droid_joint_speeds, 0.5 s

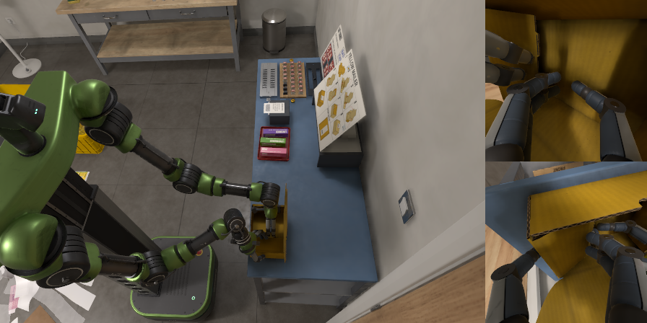R joints -31 12 88 -37 -96 -49, 573 -15 862, 46 17 -87, 4 98 21, 61, tips 0 -40 146, 12 38 147, -12 37 146. L joints -9 25 65 -4 -90 -82, 608 64 826, -1 -59 -81, 2 81 -59, 16, tips 0 17 145, 12 -16 146, -12 -16 146. Torso joints 667. Base. Camera 620 -424 2155, -10 54 -83, 100 4 -9

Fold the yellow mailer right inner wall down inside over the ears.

[-0.01, 0.01, -0.02, -0.03, -0.01, 0.01, 0.64, 0.000, 0.002, 0.001, 0.000, -0.003, 0.000, 0.000, -0.004, 0.000, 0.00, 0.00, 0.00, 0.00, 0.00, 0.00, 0.63, 0.000, -0.002, 0.000, 0.000, 0.000, 0.000, 0.000, 0.000, 0.000, 0.000, 0.000, 0.000, 0.000]
